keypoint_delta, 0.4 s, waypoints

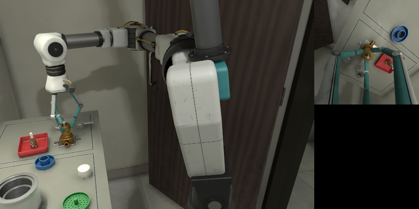R -337 479 803, 0 100 0, -94 0 -35, 32, tips 0 -17 198, 21 12 199, -22 13 199. Base. Camera 548, 0 44 90, 100 0 0

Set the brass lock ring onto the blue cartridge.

R500514500486500495514500506t500512496i478489492m522489492 B500500500
